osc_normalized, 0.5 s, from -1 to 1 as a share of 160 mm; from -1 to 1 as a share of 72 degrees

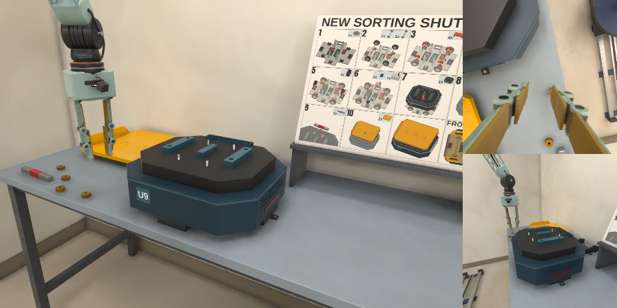R 701 296 170, 1 -1 -100, -93 37 -1, 45. Base. Camera 52 -495 510, 84 42 -34, 46 -89 3

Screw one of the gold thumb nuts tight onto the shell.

[-0.159, 0.290, -0.554, -0.002, -0.002, 0.268, 0.49, 0.000, 0.000, 0.000]
